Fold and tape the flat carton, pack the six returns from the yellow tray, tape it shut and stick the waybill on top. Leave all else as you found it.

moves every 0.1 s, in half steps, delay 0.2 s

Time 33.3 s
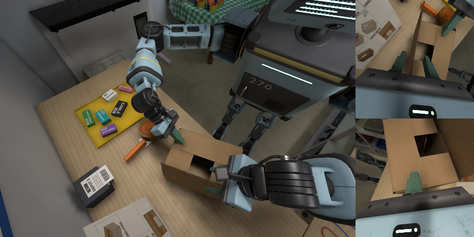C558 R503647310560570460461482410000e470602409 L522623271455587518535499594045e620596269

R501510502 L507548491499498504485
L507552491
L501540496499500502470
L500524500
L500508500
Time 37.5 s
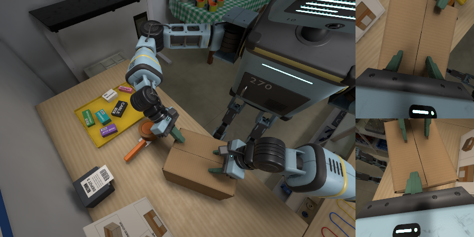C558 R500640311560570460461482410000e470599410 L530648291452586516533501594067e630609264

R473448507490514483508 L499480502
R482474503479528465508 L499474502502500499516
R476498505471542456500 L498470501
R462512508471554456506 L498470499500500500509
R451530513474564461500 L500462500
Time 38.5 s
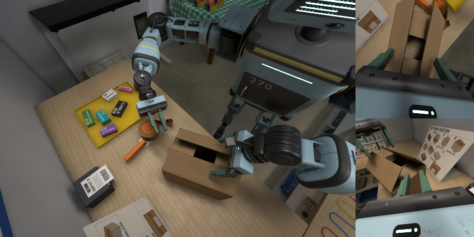C558 R478639317527525407405494471031e476609443 L533631291452587514529500596107e632599263

R440568514521562485500e499506498 L574484467500484500500
R451558513525548486500e495508488 L564494473501486498500
R455558512529542485507 L557496477501488498500
R455556510535542485500 L557496477500488500500e562492495
R457560513545542482500 L562498474500488500500
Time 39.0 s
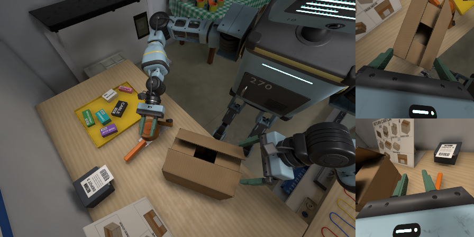C558 R460658322475544414406509532044e476610442 L552625283451587506512500599107e651597260

R463560512550536477506 L559498475500490500500
R471554508556528472500 L550496479500492500500
R479548507558520471505 L540496482501492498500
R488538505556512470500 L534496485501492498500
R496526505545506473500 L527496487500494500500
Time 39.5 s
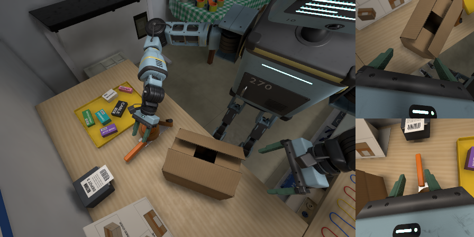C558 R451672324467579449421506560055e471610425 L566624277450586501503500600107e666596259

R501510502525502484500 L514498494
L504500499
hold
hold
R494518492e500500485
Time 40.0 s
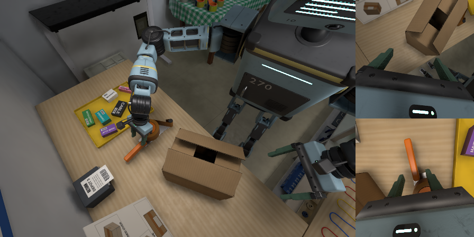C558 R451677325479594474423501564055e471610415 L570623275450587500500500600107e670597260

R488536484500500500503
R485550479
R484560477500498500494
R485556479
R488546484500500500488
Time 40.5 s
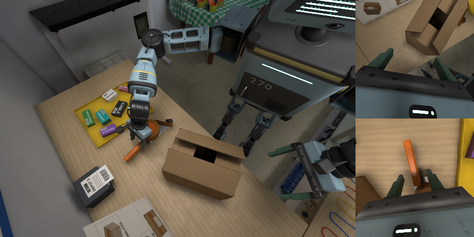C558 R448685321479594474423501564058e471613408 L570624275450587500500500600107e670597260

R491536489
R494528492
R497516497
hold
R500500500
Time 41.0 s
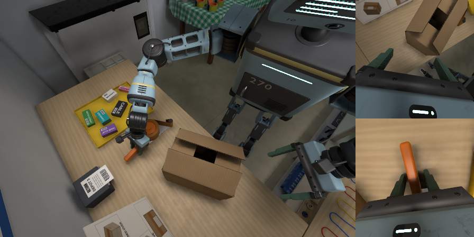C558 R445696318479594474423501564046e472618403 L570623275450587500500500600107e670596260

R500500500498500499460
R500502500500500500460
R500502500500500500460
R501500498500500500469
R500500500
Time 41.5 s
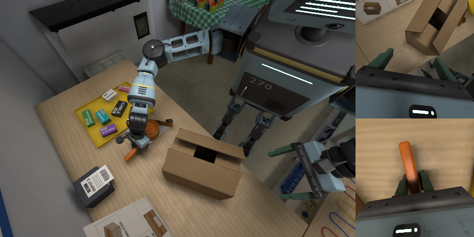C558 R445696318479594473423501564022e472618403 L570623275450587500500500600107e670596260

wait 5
R502500501
hold
hold
R500492500 L491500502
R500480500498500499500 L482500505
R497462495491496502500 L479500507
R498444487484490504500e495476526 L479500507
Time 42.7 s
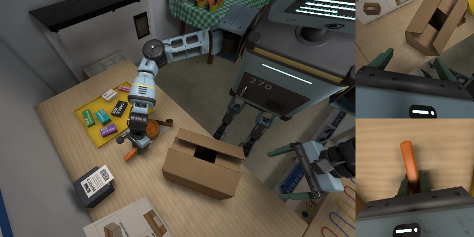C558 R445695318479594472423502564022e472618404 L568624276450587500500500600107e668596260

R498414472477482506500e494470529 L476500505
R499390458469478506500e495472534 L469500508
R501382446465478507500e497476526 L462502508
R503380438462480508500e499480518 L457500511
R509380434460480509500e499484510 L455500510
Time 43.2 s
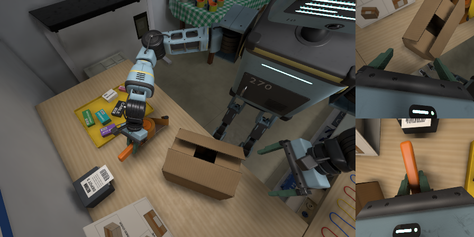C558 R445671309480581446413511549022e471611413 L561624277450587500500500600107e659596259

R513382431457480511500e499488504 L455502510
R518380430455482512500e499490498 L455500510
R522380431454482514500e500494492 L457500511
R524378432450482515500e500498485 L457500511
R528376431446484516500e500502477 L457500511
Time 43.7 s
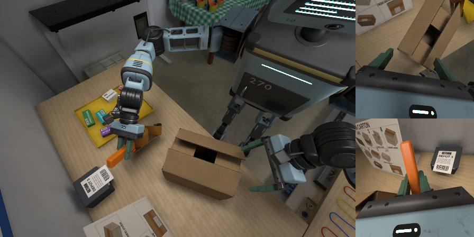C558 R449635288486544412404516524022e470609413 L547623280450587500500500600107e647595260

R531380434443486517500e502514471 L464502509
R535374437439486518500 L469496508
R539382445437486517500 L476498505
R536394454437490517500 L480500505
R525422470451494513500 L482500503
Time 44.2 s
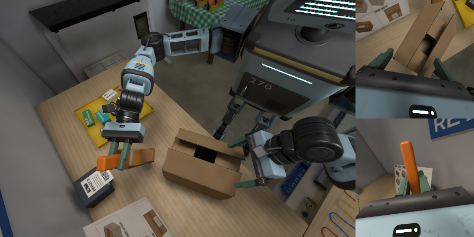C558 R457605273495493400400508504022e471613404 L539624282450587500500500600107e638594262

R516450482467496507500 L484500506
R508472494482498505500 L491500504
R504492499 L498500501
hold
hold
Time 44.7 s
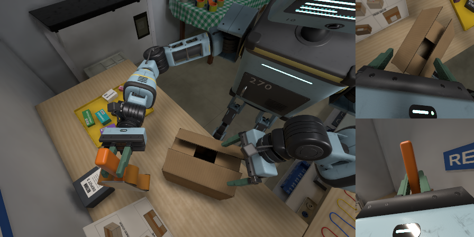C558 R461593268500466406400501500022e474620396 L535624283450587500500500600107e634594263

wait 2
B500502498
B500506491
B500513480
B500520470
R504496499499500502500 B500526463
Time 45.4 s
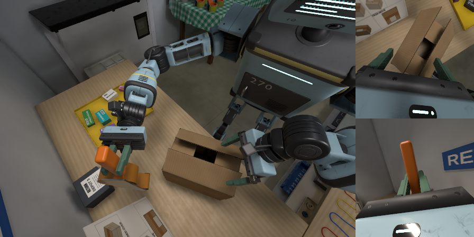C558 R460593271497466406400501503022e476620398 L534624284450587501503500600107e633594261

B500530457
B501533453
B501534451
B501533451
B501531454
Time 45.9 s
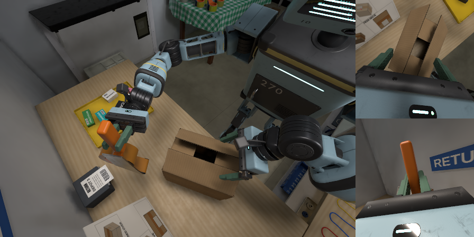C558 R456593288482466408402501519022e493620411 L532624288451587509519500598107e625594249

R500498500 B500528460
B500523467
B500516476
B500510485
hold
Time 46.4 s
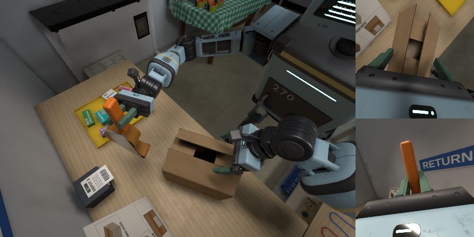C558 R456593302469466411405501533022e509620419 L530624291453587516533500595107e617594241

hold
hold
hold
hold
R513502499 L505522495
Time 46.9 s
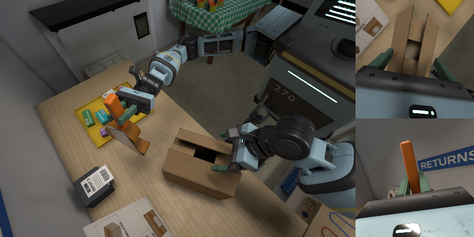C558 R455593304468466412406501533022e510620419 L530624292453587516533500594107e617594240

R525508499 L508544494
R534514499 L507556496
R542512499501498502500 L504556499500500500492
R549514502 L502550501
R553514503499498502500 L500540500500500500480
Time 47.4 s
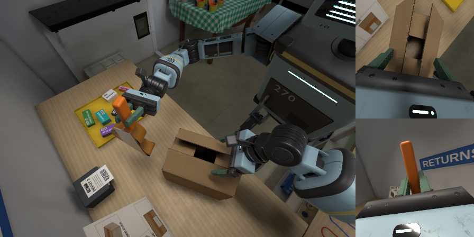C558 R462596303469467411406500533022e512628421 L531635291453587517533500594103e618600238

R550516506 L500534500
R541514508 L502532501500500500490
R531516507 L502536501
R526518503498500501500 L500538500
R518520501 L501538498
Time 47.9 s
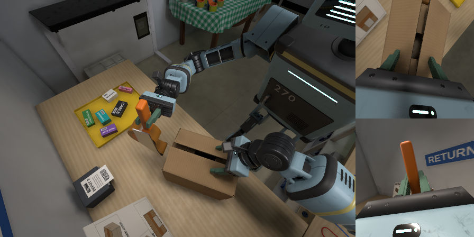C558 R474602305469467411405500533022e520646420 L531644291452586517534501594075e619605238

R513522498498502501500 L501534498
R519512493 L501524498
R526502489 L502514499501500498503
R522496490 L502510499501500498503
R517498492 L500510500501500498497
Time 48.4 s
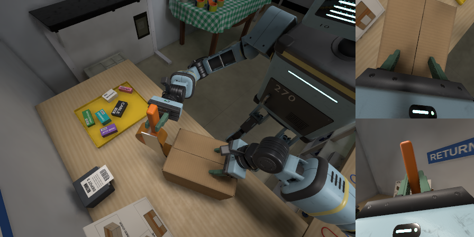C558 R480605304469466411406497534022e526655418 L531648291452586517534500594076e619607238

R514498494 L500510500
R510498495
hold
hold
R501496496 L500510500
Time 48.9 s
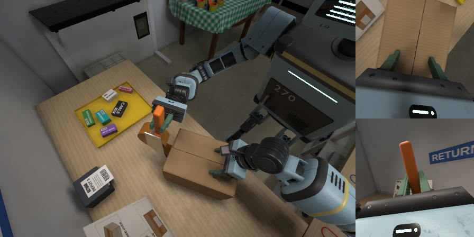C558 R481605304469466411406496534022e528657416 L531648291452586517534500594074e619608238

R499492498 L500512500
R499480498
R501468498
R503458497
R501454498
R499454498
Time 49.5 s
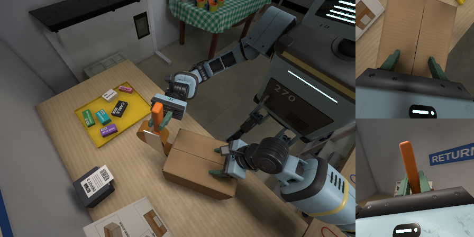C558 R481599304469466411406497534022e527656414 L531648291452586517534500594074e619608238

R496456499e495496474
R498458499497498495500
R501462496
R510474493
R521488491
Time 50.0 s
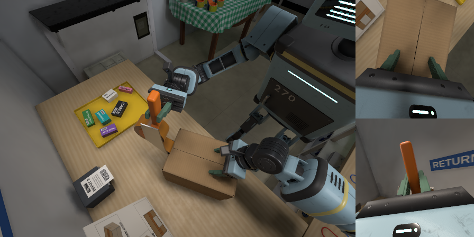C558 R481588304469465411406500533022e525654408 L531648291452586517534500594074e619608238

R523504492
R523514492
R523516492499500502500
R519512491501500504500
R510510493
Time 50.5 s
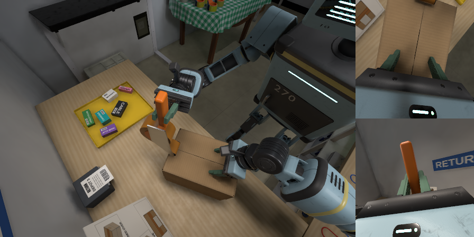C558 R487589302469465412406500533022e529659404 L531648291452586517534500594074e619608238

hold
hold
hold
R520508489501500502500 L500492500
R538506482503500505500 L502476494501504498481
R531506486 L506462471500522500500
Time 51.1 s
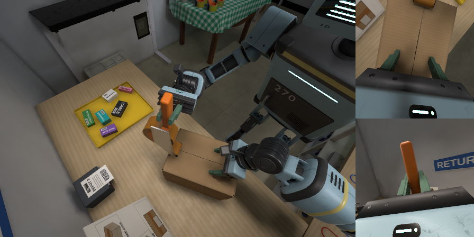C558 R489589301469465412406498534022e530660403 L531648291452586517534500594074e619608238

L510464445502542501466
L504480437502554501500
R499508498 L495498438501560502470
L492508448501562502500
L493514460502560501481
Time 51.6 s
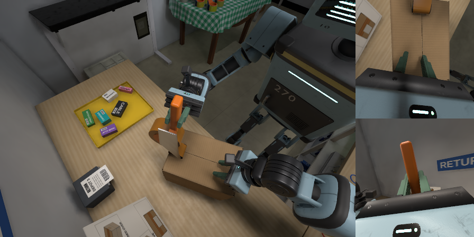C558 R494589299470465411406496534022e532662400 L532641280460586532562500579026e624608235

L492524477501550502500
R501508498 L491534493501536502500
R521506491503500505500 L494534500500520500500
R542506483504500507500 L496524501
R554506478504500507500 L500514500
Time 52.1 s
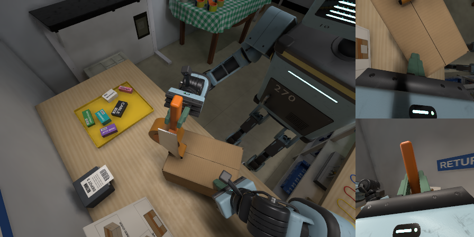C558 R494589299470465411406496534022e533662400 L530647273476585548590500544000e618612239

R557506477504498509500 L500514500
R552506477504498509500
R550506479502500507500
R554506478504500507500
R562506474505500512500
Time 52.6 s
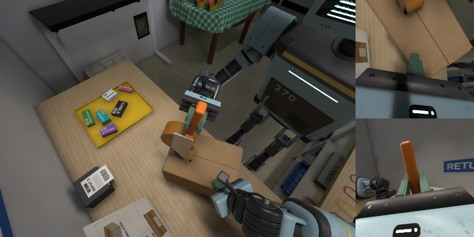C558 R510589294473465410407486533022e539666393 L530648273477584548590500543000e618612239

R566508473504500514500
R570508472504498514500
R575510470506498514500
R585512466508500515500
R596514463509500519500
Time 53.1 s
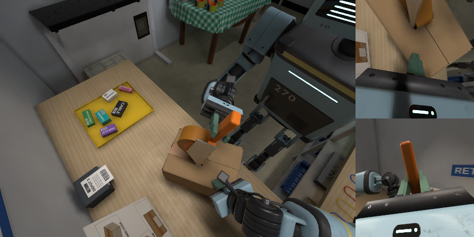C558 R526589288477465409409474533022e545669385 L530648273477584548590500543000e618613239

R605518459508498523500
R610522459508498523500
R610524459510500524500
R607528460510500522500
R605530461509498521500
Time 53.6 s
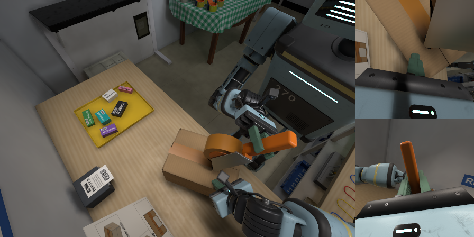C558 R554593279484468406417452530022e556672375 L530648273477584548590500543000e618613239

R596530463509498521500
R587532466509498519500
R591534466510500524500
R595536465511500528500
R586538468509498526500
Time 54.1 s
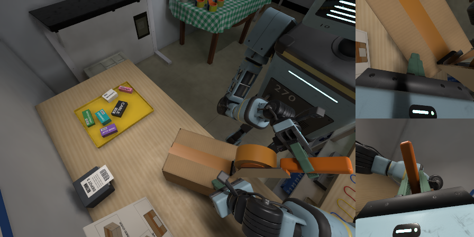C558 R580600269491474404432431525022e566672368 L530648273477584548590500543000e618613239

R567542476508498523500
R544546484507500521500
R527548491505500518500
R507542498
R489530501
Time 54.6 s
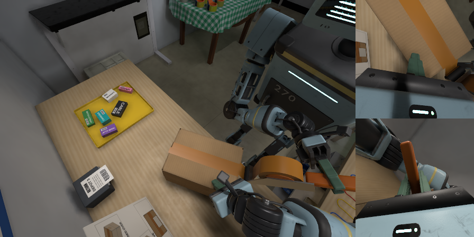C558 R599612262495480402447417519022e573674368 L530648273477584548590500543000e618613239

R480522505503500503500
R480514505
R487506502501500504500
hold
hold
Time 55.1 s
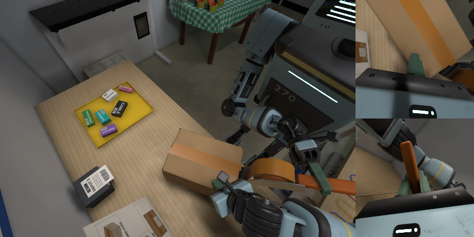C558 R596618263496481402449416518022e570675372 L530648273477584548590500543000e618612239

hold
R496512501
R493522502
R487518502501500498500
R477504506498500493500
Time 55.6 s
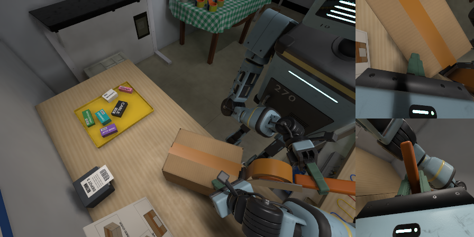C558 R596620263496481402449416519022e571676374 L530648273477584548590500543000e618613239

R464482510494500484500
R452464515491500474500
R449460517491500474500
R456466515491500479500
R468476510496502486500
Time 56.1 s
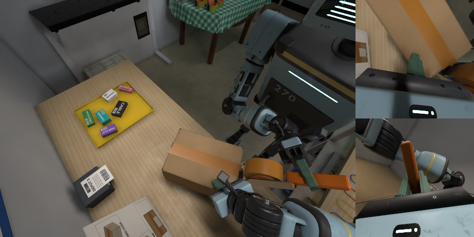C558 R587615267492475404432430524022e573678376 L530648273477584548590500543000e618613239

R482486505498500493500
R491494502500500500500
R496498501
hold
hold
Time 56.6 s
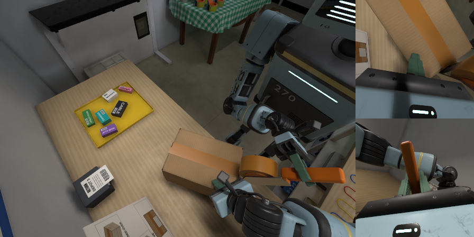C558 R582612268489473404426438526022e574678376 L530648273477584548590500543000e618613239

R507498496501500502500 L500502500
R514490494500500500500 L501488498
R505468497495500488500 L498468491
R488444507492500477500e504486472 L496454486500498500514
R474422520489500472500e473476463 L497462489506490493508
R460406532489500472500e460468459 L502478492513478485512
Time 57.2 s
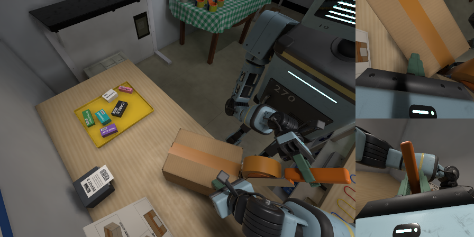C558 R583607268487471405422444528022e578677372 L530644272477585548590500543000e617609239

R444400544489500472500e462468458 L512488489519464476500
R434404550493498479500e440460464 L522488481525454470511
R421438536511494512500e364440496 L531500478527448462500
R409476522529490544500 L535506479528446460507
R392518527538490555500e333436581 L539514480528446460500
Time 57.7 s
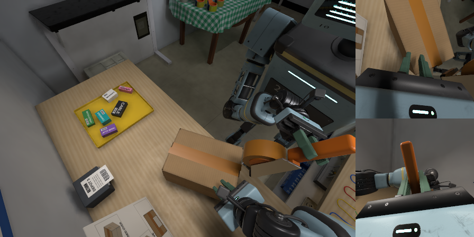C558 R569583278481469407411466529022e559666364 L533638268478580555571474566024e621608237

R391550540539492553500e374456612 L543518481528448460508
R401570549538492548500 L549520481529448458500e551510475
R407582557537492544500 L551522483529448458506
R413594565540492541500 L550526485529448456500
R422600569541492539500 L549528487529448456506
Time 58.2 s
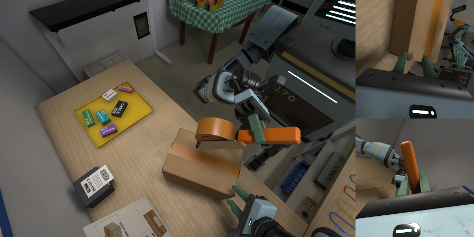C558 R542593288498497400435424504022e524651395 L545642262477573565516437576044e635612230

R433604574543490537500e475446630 L549526487529448456500
R444610580545488534500 L550526491531448457506
R455614585548486530500 L548528493531448457500
R465614588550486529500 L545526494531450457506
R476612591552482527500 L545524496533450457500
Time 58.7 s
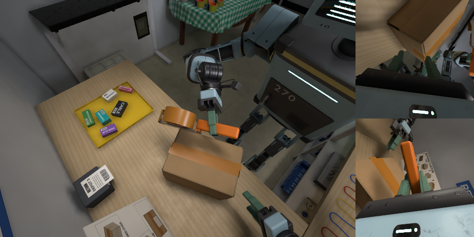C558 R523621308502535406463413467022e518637430 L558650260471563572454425547056e652616225

R488612594554480522500 L545526496535450458505
R499612599558476516500 L544524498535450458500
R508610602561472513500 L539520501534450460505
R520606605563468506500 L537520502536450460500
R532602607565466500500 L537520502538450461505
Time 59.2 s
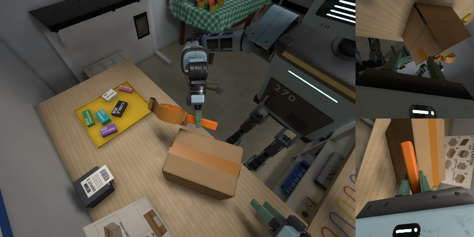C558 R520656336509580441491441419022e520629444 L571657259457553573415448487072e670617225

R541592605567462492500 L535516502540450463500
R547576597565462485500 L532514503539452465500
R539554574550468485500 L527512501535460471500
R527534549534478489500 L520510502529468477500
R514514525518488495500 L510504501516482488500
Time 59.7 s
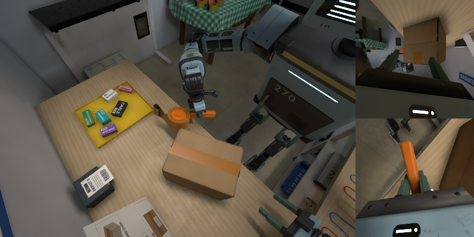C558 R529678361529596494516489402022e519631440 L579661260442544568420487441077e686616227

L504502501505494495505
hold
R499500498
hold
L500500500500500500505
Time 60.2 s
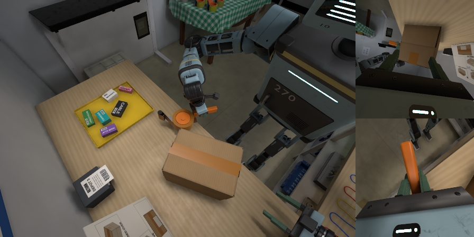C558 R532681366533594508524500403022e519633438 L581662260438542566428500431077e688616227

hold
hold
R500498500497500503500 B500499501
B500496503
L500500500500500500503 B501493506
B501489510
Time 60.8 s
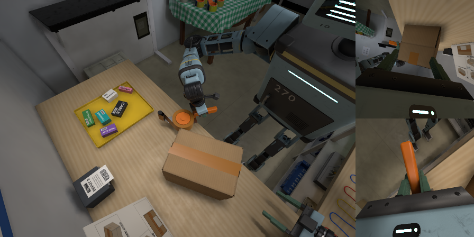C558 R532681366533594508524500403022e519633439 L581662260437542566428500431082e688616228

L499500502500500500497 B502485513
R498498499 B502481516
B502477519
B503474522
B504471525
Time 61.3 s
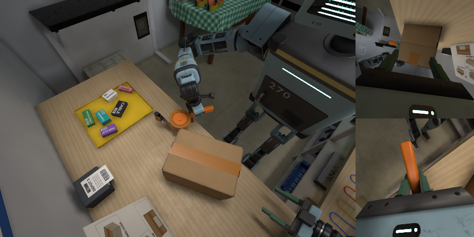C558 R526681367532594509529500404022e509633439 L581662264434542562432500427080e689616237

L498500499 B504469527
B504467529
B504465530
B504464531
B504463533
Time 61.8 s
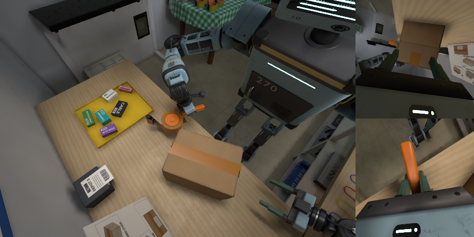C558 R512681367531594513540500408022e489633437 L579662271427542554440500420080e690616256

L500500500 B505462533
B505462533
B505462533
B504463532
B504464531
